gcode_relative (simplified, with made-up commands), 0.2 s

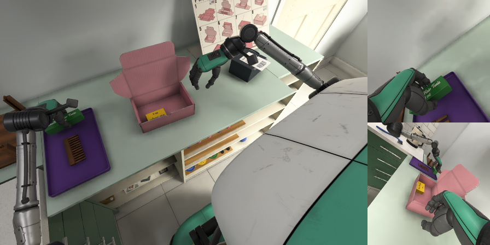R 524 -157 1003, 5 17 -99, 32 93 17, 26, tips 15 26 124, 21 68 125, 4 68 126, -12 68 122, -27 70 110. L 681 341 958, 18 0 -98, -98 -3 -18, 31, tips 16 -21 125, 21 -67 126, 4 -67 125, -13 -67 122, -27 -67 110. Base. Camera 144 133 1464, 49 -26 -83, -50 -86 -3

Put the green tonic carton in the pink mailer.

T1 G91 G1 X0.0 Y0.0 Z0.0 A0.0 B0.0 C0.0 S26.4
T2 G91 G1 X-20.1 Y-14.8 Z38.7 A0.0 B0.0 C-0.9 S16.7
